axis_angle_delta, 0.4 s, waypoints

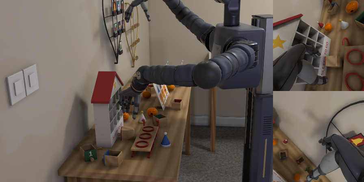R 450 -344 489, 0 0 -100, 100 0 0, 96, tips 15 -12 123, 21 106 124, 4 106 125, -13 107 122, -28 104 102. L 538 137 134, 19 6 -98, -40 92 -2, 66, tips 15 -6 125, 24 -87 126, 6 -87 126, -10 -40 66, -21 -39 59. Base. Camera 593 1575 667, -6 -96 -29, -100 7 -4

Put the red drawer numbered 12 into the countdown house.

right position: 0.0 0.0 0.0; thumb: 0.0 0.0 0.0
left position: 0.7 -1.9 -2.5; rotation: 0.10 -0.26 -0.96 25.7; thumb: 0.0 0.0 0.0; index: 0.0 0.1 0.0; middle: 0.0 0.1 0.0; ring: 0.0 0.0 0.0; little: 0.0 0.0 0.0
base: 0.0 0.0 0.0
